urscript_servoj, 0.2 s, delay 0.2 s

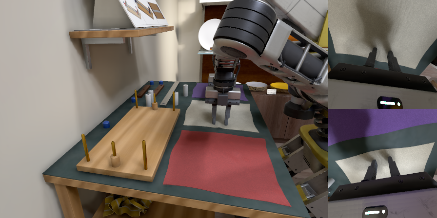R joints 99 45 -91 134 98 -90 -1, 297 -133 13, 0 0 -100, -100 0 0, 31. L joints 122 26 -113 127 -71 67 1, 300 65 13, 0 0 -100, -100 0 0, 31. Torso joints 254. Base. Camera 335 738 342, 23 -89 -39, -97 -23 -3
servoj([1.7209, 0.7911, -1.5837, 2.3405, 1.7126, -1.5677, -0.0254]) # right
rq_move(183) # right
servoj([2.1267, 0.4473, -1.9744, 2.2169, -1.2345, 1.1716, 0.0239]) # left
rq_move(184) # left
set_torso([0.254])
set_base([0.000, 0.000, 0.0000])

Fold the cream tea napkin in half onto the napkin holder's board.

servoj([1.7176, 0.7911, -1.5870, 2.3416, 1.7067, -1.5651, -0.0242]) # right
rq_move(203) # right
servoj([2.1233, 0.4458, -1.9779, 2.2156, -1.2395, 1.1688, 0.0242]) # left
rq_move(204) # left
